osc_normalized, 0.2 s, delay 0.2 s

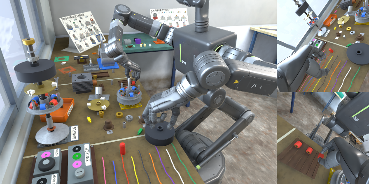R 359 -155 51, 1 0 -100, -99 14 -1, 4, tips 15 32 124, 16 59 126, 7 44 69, -10 40 61, -21 39 55. L 507 368 175, 0 0 -100, -77 64 0, 34, tips 15 -22 125, 24 -71 126, 6 -71 125, -10 -41 66, -21 -39 60. Base. Camera 779 758 555, -39 -78 -50, -90 44 1

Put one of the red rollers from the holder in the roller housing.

[0.018, 0.023, 0.181, 0.003, 0.013, 0.195, 1.00, 0.000, 0.000, 0.000, 0.000, 0.000, 0.000, 0.000, 0.000, -0.011, 0.000, 0.005, -0.008, -0.002, 0.006, -0.007, -0.003, -0.002, 0.002, 0.000, 0.000, 0.000, 0.30, 0.000, 0.000, 0.000, 0.000, 0.000, 0.000, 0.000, 0.000, 0.000, 0.000, 0.000, 0.000, 0.000, 0.000, 0.000, 0.000, 0.000, 0.000]
